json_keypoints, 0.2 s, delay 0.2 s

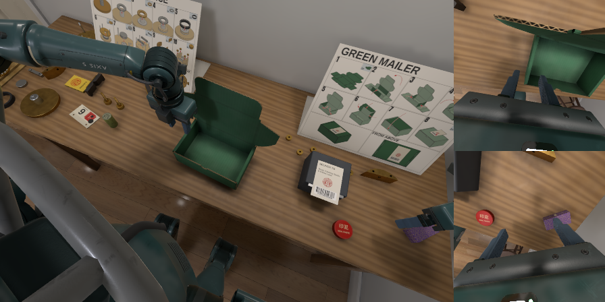R 420 -563 116, 0 1 -100, 58 -82 -1, 94. L 419 105 137, 0 0 -100, -9 -100 0, 40. Base. Camera 166 -127 648, 41 14 -90, 37 -93 3
{"right": {"points": [419.7, -564.4, 235.7, 387.0, -516.4, 116.3, 452.8, -609.0, 115.1]}, "left": {"points": [419.0, 105.2, 257.3, 416.5, 75.0, 137.4, 421.8, 135.0, 137.3]}, "base": [0.0, 0.0, 0.000]}

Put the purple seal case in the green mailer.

{"right": {"points": [423.5, -642.3, 215.8, 386.1, -600.0, 95.7, 463.0, -683.7, 96.0]}, "left": {"points": [419.1, 105.3, 257.0, 416.6, 75.1, 137.1, 421.9, 135.1, 137.0]}, "base": [-0.2, 0.1, 0.000]}
